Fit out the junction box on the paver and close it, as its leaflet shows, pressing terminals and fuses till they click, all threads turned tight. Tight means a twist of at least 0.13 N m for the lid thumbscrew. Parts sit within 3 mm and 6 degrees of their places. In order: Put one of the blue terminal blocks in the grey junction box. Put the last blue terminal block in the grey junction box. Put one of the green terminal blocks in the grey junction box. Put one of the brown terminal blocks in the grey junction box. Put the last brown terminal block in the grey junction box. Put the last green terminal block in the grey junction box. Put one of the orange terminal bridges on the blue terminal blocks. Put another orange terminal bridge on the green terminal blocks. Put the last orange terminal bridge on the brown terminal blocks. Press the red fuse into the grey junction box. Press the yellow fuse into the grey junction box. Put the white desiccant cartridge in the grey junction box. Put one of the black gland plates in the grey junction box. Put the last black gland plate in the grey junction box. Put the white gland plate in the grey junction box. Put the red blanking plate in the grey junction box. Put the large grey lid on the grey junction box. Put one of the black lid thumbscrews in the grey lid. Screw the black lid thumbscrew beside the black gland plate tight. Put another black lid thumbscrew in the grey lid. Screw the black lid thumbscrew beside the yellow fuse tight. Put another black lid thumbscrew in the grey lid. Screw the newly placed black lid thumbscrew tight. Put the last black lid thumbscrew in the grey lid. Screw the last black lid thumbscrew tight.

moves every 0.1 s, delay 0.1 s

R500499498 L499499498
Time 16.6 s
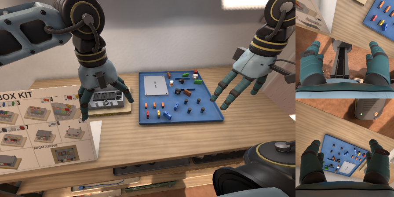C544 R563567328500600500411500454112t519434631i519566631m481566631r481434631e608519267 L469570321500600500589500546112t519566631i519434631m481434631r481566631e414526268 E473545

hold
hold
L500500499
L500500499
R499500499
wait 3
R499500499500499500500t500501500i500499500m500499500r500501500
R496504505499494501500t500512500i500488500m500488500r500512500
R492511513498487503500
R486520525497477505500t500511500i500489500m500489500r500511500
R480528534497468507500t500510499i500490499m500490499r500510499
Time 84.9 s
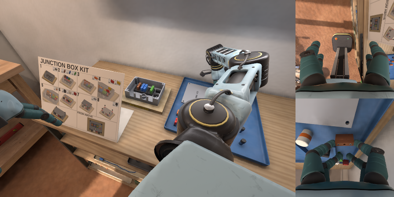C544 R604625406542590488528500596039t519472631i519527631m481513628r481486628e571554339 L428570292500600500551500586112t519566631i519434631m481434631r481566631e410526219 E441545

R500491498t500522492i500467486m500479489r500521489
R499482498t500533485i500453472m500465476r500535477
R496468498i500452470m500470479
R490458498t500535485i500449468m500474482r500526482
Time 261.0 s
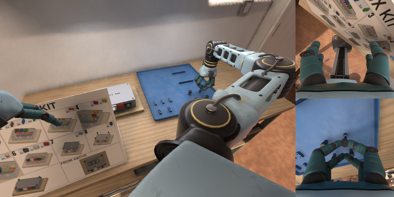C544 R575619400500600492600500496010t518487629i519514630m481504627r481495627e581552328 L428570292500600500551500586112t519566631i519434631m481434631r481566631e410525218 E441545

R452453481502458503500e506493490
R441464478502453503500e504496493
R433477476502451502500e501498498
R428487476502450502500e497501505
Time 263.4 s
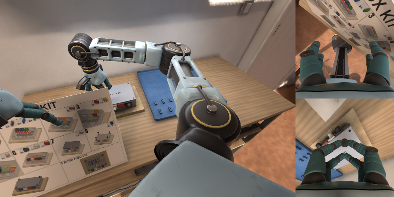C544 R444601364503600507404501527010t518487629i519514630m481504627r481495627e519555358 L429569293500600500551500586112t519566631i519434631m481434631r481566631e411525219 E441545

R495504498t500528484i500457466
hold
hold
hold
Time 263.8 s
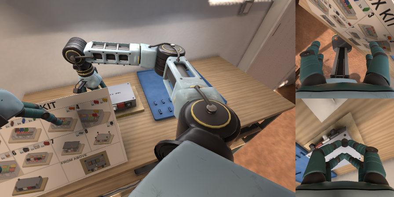C544 R441603363502600508402500521010t518487629i519514630m481504627r481495627e516556357 L429569293500600500551500586112t519566631i519434631m481434631r481566631e411525219 E441545

hold
hold
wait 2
R501500498
R501502497
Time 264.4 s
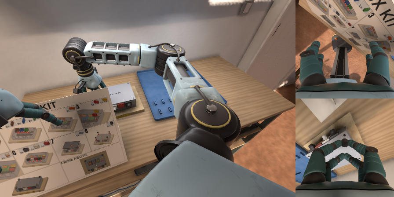C544 R441604363502600508402500521010t518487629i519514630m481504627r481495627e516556357 L429569293500600500551500586112t519566631i519434631m481434631r481566631e411525219 E441545

R501504496
R501506496
R500507497
R500507497
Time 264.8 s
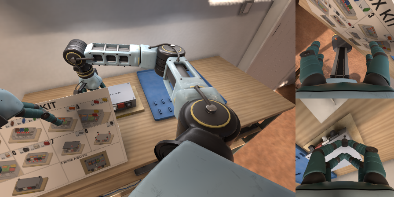C544 R441605363502600508402500521010t518487629i519514630m481504627r481495627e516556357 L429569293500600500551500586112t519566631i519434631m481434631r481566631e411525219 E441545

R500507498
R500507498
R501507499
R501506499
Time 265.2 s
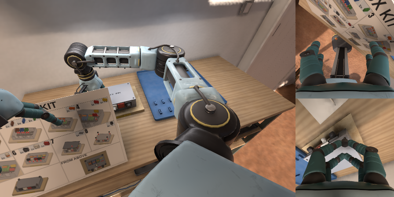C544 R441607362502600508402500521010t518487629i519514630m481504627r481495627e516557357 L429569293500600500551500586112t519566631i519434631m481434631r481566631e411525219 E441545

R501506499
R501507498
R500507498
R500507499
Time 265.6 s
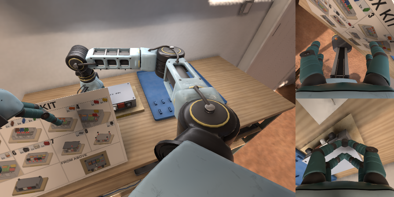C544 R441610362502600508402500521010t518487629i519514630m481504627r481495627e517558357 L429569293500600500551500586112t519566631i519434631m481434631r481566631e411525219 E441545

R501507499
hold
hold
R501501498
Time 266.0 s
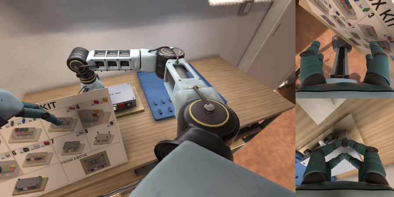C544 R441611363501600508402499521010t518487629i519513630m481504627r481495627e517558357 L429569293500600500551500586112t519566631i519434631m481434631r481566631e411525219 E441545

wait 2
R503501497500517499500
R505501496500534499500
R507501494500555499500
R508501492500568500500
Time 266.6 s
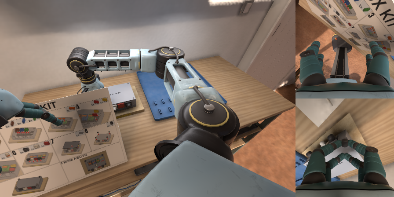C544 R441611362503600508408500539010t518487629i519513630m481504627r481495627e516559357 L429569293500600500551500586112t519566631i519434631m481434631r481566631e411525219 E441545

R507501490500576500500
R506501488500579500500
R503501487500581499500
R501501487499582499500t501528485i499457465e496502499
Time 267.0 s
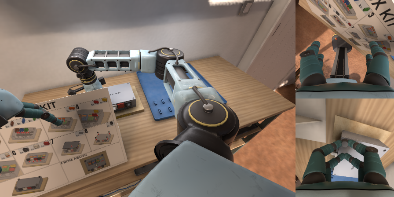C544 R443611360506600504452499588010t518487629i519513630m481504627r481495627e516559357 L429569293500600500551500586112t519566631i519434631m481434631r481566631e411525219 E441545

R498501487499582499500e495501499
R496501487499582500500e497499500
R493501489500582500500e498500500
R491501490500582500500t500527485i499458466r500532474e498502500
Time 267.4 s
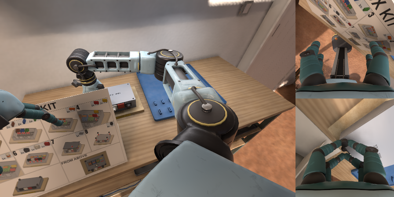C544 R443612357507600497536500593010t519487630i519513630m481504627r481495627e516560357 L429570293500600500551500586112t519566631i519434631m481434631r481566631e410525219 E441545

R490501493499582500500
R489501495499581500500i499458467m500469475r500531475
R488501497499581500500
R488501500499582500500
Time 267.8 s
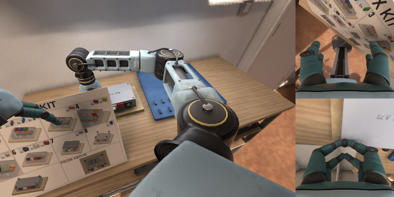C544 R441611355503600493594500534010t518487630i519513630m481504627r481495627e516560357 L428569293500600500551500586112t519566631i519434631m481434631r481566631e411525219 E441545

R489501502500582500500
R490501505500582500500
R491501507500582500500
R493501509500582501500
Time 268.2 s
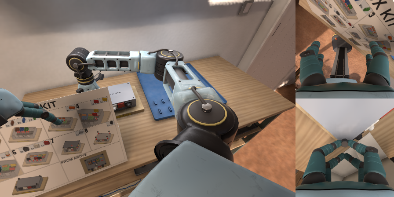C544 R438611355496600493587500451010t518487630i519513630m481504627r481495627e516561357 L429569293500600500551500586112t519566631i519434631m481434631r481566631e411525219 E441545

R496501510500582501500
R498501511500582501500e501499500
R501501511500582501500e500499500
R503501510500582500500e500498500
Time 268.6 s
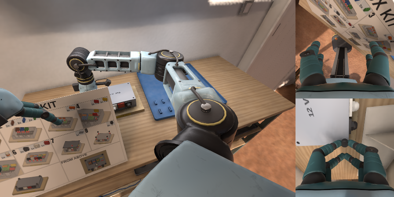C544 R436611358492600498519500402010t518487630i519513630m481504627r481495627e516561357 L429569293500600500551500586112t519566631i519434631m481434631r481566631e411525219 E441545

R506501509500582500500
R508501508500580500500
R508501506500572500500
R508501504501560500500t500521490i499466478m500475483r500525483
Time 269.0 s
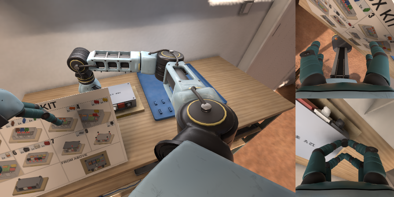C544 R437612361494600505438500421010t518487630i519513630m481504627r481495627e517561357 L429569293500600500551500586112t519566631i519434631m481434631r481566631e411525219 E441545

R506501501501541500500t500507497i500487494m500491495r500509495
R504501500t500499500i500501500m500501500r500499500
Rt500497500i500503500m500503500r500497500
Rt500497500i500503500m500503500r500497500
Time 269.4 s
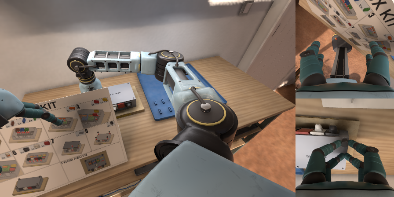C544 R438612363497600508407500463013t518486630i519515630m481505627r481493628e517561357 L429569293500600500551500586112t519566631i519434631m481434631r481566631e411525219 E441545

hold
hold
Rt500497501
R500500498500497500500t500493501i500503500m500507501r500493501
R499499497500483500500t500490502i500504500m500511502r500490502
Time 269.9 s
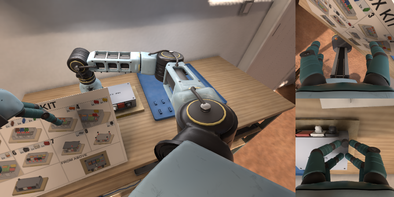C544 R438612363497600508406500465018t518484629i519518630m481509627r481490628e517561357 L429569293500600500551500586112t519566631i519434631m481434631r481566631e411525219 E441545

R496499496500466500500t501489502m500512503r500490502
R494499495500446500500t501490502r500492502
R493499493500432501500t501492502i500502501m500506502
R494498491500424501500r500497501
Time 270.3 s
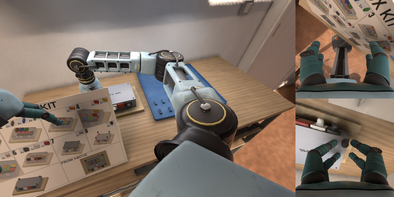C544 R437611362495600505431500428032t519474631i519521630m481520630r481480630e516561357 L429569293500600500551500586112t519566631i519434631m481434631r481566631e411525219 E441545

R495498490500420501500r500498501
R497498489500418501500t499499500e499498500
R499498488500418501500t499500500m500501500e498497500
R501497488500418501500t499502500e497497500
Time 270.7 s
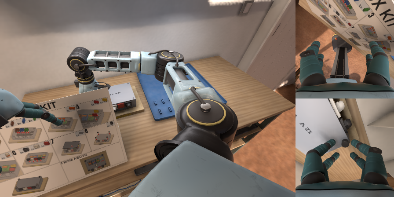C544 R436611359492600500498500400036t519471632i519523631m481522631r481478631e516562357 L429569293500600500551500586112t519566631i519434631m481434631r481566631e411525219 E441545

R504497488500418501500t500503500e498498500
R506497489500418500500t500506500e496498500
R508498491500418500500t500505499
R510499493500419500500
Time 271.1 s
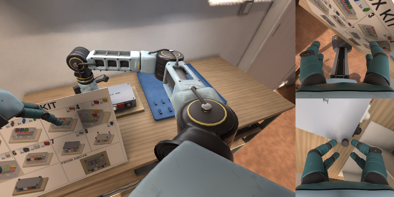C544 R437611356495600494575500434031t519475632i519523631m481522631r481478631e516561357 L429569293500600500551500586112t519566631i519434631m481434631r481566631e411525219 E441545

R511499495500419501500
R511499497500419501500
R511499499500418500500
R511499502500418500500
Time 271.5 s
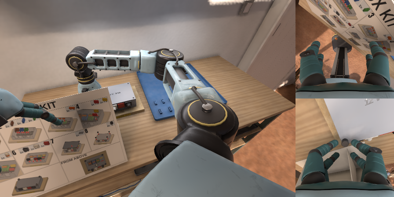C544 R441610354502600492597500524029t519477631i519523631m481522631r481478631e516560357 L429569293500600500551500586112t519566631i519434631m481434631r481566631e411525219 E441545

R510499504500418500500
R508499506500418500500
R507499507500418500500
R505500508500418500500e498496500
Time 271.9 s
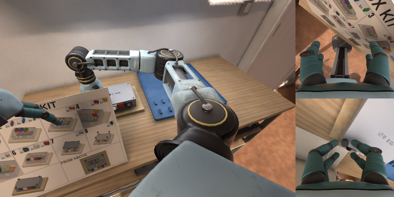C544 R443610357507600496544500590029t519477631i519523631m481522631r481478631e516560357 L429569293500600500551500586112t519566631i519434631m481434631r481566631e411525219 E441545

R502500509500418500500e499496500
R500499509500419500500e499496500
R498499509501419500500e498497500
R496499508501418500500e499498500
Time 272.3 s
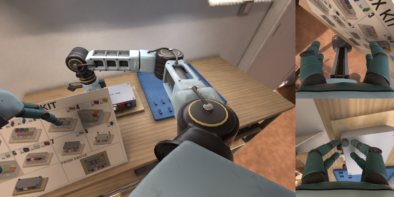C544 R444611360507600503460500592029t519477631i519523631m481522631r481478631e516559357 L429569293500600500551500586112t519566631i519434631m481434631r481566631e411525219 E441545

R494499507501420500500i500499500r500501500e500498500
R494499505500428500500t500505499i500491498m500492498r500509498e500499500
R494499504500440500500t500502500i500498500m500498500r500502500e500499500
R496499502500459500500t500507498i500489496m500490497r500511496e499500500
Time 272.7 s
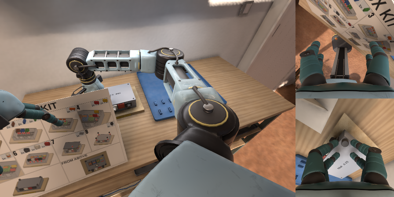C544 R442611362503600507410500543024t519479630i519519631m481520630r481481631e516559357 L429570293500600500551500586112t519566631i519434631m481434631r481566631e411525219 E441545

Rt500499501i500502501m500502501r500497501e499500500
R499499499
Ri500505502
Ri500503501
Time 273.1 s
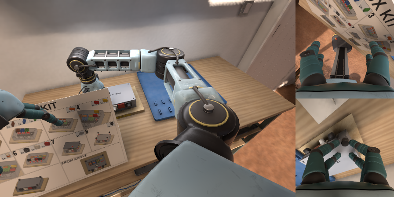C544 R441611363501600508402500517023t519480631i519519631m481519631r481480631e517559357 L429570293500600500551500586112t519566631i519434631m481434631r481566631e411525219 E441545

Ri500501500r500499500
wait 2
R500500500t500503499i500495499m500497499r500504499
R501500500t500508497i500488496m500489496r500512496
R501500500t500505500i500495500m500496500r500505500
Rt500503501i500499501m500497501r500503501
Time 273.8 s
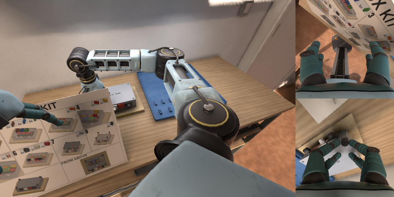C544 R441611363501600508402500517016t519484630i519516630m481515629r481485630e517559357 L429570293500600500551500586112t519566631i519434631m481434631r481566631e411525219 E441545

Rt500496501i500502501m500500502r500501502
Rm500498501
Rt500509497i500486495m500489496r500511496
Rt500523490i500468483m500472484r500528483
Rt500532482i500456468m500461470r500539469
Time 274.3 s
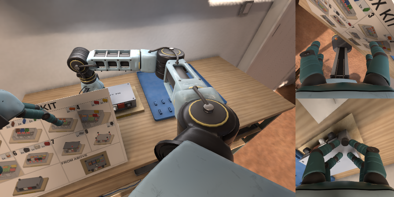C544 R441611363501600508402500517018t519483630i519517631m481513630r481488631e517559357 L429570293500600500551500586112t519566631i519434631m481434631r481566631e411525219 E441545

R501499498500502500500i500457467m500467473r500533472
R503498498500516500500t500527484i500459470m500470477r500530476
R505498496500534500500t500526486i500460472m500471478r500529478
R507498494500554500500t500525486m500472479r500528479
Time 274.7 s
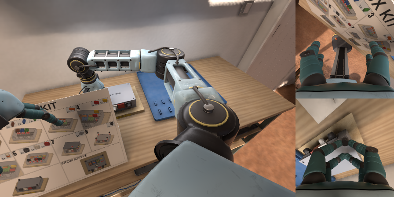C544 R441612363502600508402500521011t518487629i519514631m481505627r481496627e517559357 L429570292500600500551500586112t519566631i519434631m481434631r481566631e411525218 E441545

R508498492500568500500i500461473
R508498490500576500500t500525487i500462474m500472480r500527480
R506499488500580500500
R504499487500581500500e497500500
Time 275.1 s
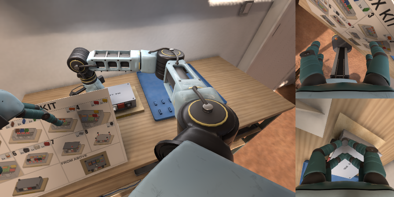C544 R443612361506600505433500574011t518487629i519514631m481505627r481496627e517560357 L429570292500600500551500586112t519566631i519434631m481434631r481566631e411525218 E441545

R501499487500582499500t501524487i500462475m500473481r500527481
R498499487500582499500i500463476m500474482r500526482
R496498487500582500500
R493499489500582500500t500523488
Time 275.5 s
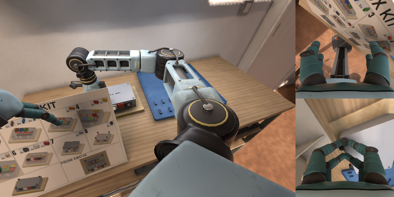C544 R444611358508600499513500599011t519487630i519514631m481505627r481496627e516559357 L429569293500600500551500586112t519566631i519434631m481434631r481566631e411525219 E441545

R491499491500582501500i500464476m500475483r500525482
R490499493500582500500
R489499495500582500500
R488499498500582500500
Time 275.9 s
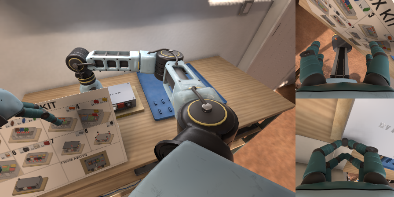C544 R442611355505600493584500555011t518487630i519514631m481505627r481496627e516560357 L429569293500600500551500586112t519566631i519434631m481434631r481566631e411525219 E441545

R488499500500582500500e499499500
R489499503500582500500
R490499505500582501500
R491499508501582500500
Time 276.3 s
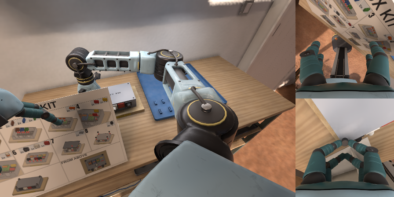C544 R438611354497600492592499461011t518487630i519514631m481505627r481496627e516561357 L429569293500600500551500586112t519566631i519434631m481434631r481566631e411525219 E441545

R493499509501582500500
R496499511501582500500
R498499511501582500500
R501499512500582500500
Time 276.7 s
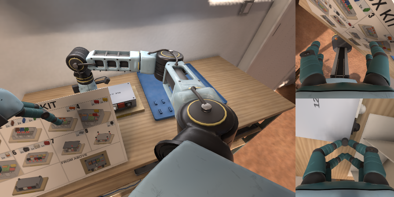C544 R436611357493600497530500405011t518487630i519514631m481505627r481496627e516561357 L429569293500600500551500586112t519566631i519434631m481434631r481566631e411525219 E441545

R503499511500581500500
R506499510501581500500e500498500
R508499509501580500500
R509498506501572500500
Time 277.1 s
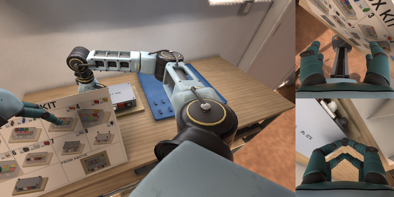C544 R436611361493600503457499410011t518487630i519514631m481505627r481496627e517561357 L429569293500600500551500586112t519566631i519434631m481434631r481566631e411525219 E441545

R509499504501561500500t500517492i500471484m500481488r500520488
R506499502500541500500t500506498i500490496m500493497r500507497
Rt500499500i500501500m500501500r500499500
Rt500497500i500503500m500503500r500497500
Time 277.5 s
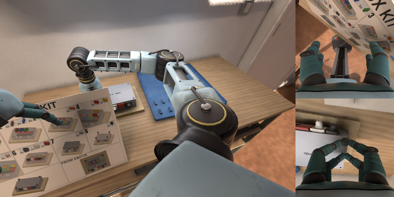C544 R438611363497600507409500458012t518487630i519515631m481506627r481495628e517561357 L429569293500600500551500586112t519566631i519434631m481434631r481566631e411525219 E441545

R501499499t500497500i500503500m500503500r500497500
hold
hold
Rm500505501r500494501
